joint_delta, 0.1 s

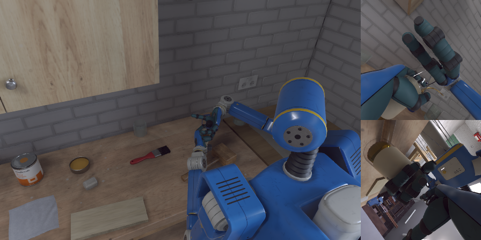R joints 56 31 -39 70 -34 87 -1, 555 41 259, 8 99 12, -98 10 -15, 96, tips 15 -12 123, 23 101 126, 6 106 125. L joints 9 6 -22 110 38 -22 56, 571 -52 182, 27 -96 -1, -95 -26 -18, 6, tips 21 -35 122, 25 -69 125, 5 -44 106. Torso joints 650. Base. Camera -274 547 995, 72 -36 -59, -43 -90 3

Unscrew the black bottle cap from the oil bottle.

R495535495535491480535486t500511502i501491500m500488500 L500498500502497497500494t502483495i499505499m500504497 B500500500
